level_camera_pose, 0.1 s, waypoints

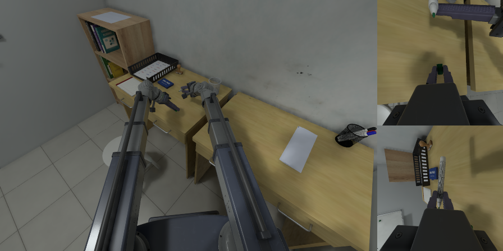R -33 582 802, -49 52 70, 30 85 -43, 14. L -75 648 695, 57 80 20, 76 -43 -48, 15. Camera 1449, 0 76 66, 100 0 0
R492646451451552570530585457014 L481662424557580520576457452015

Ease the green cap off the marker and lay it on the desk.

R504637456441538571499588452000 L490668421532589533588485455000
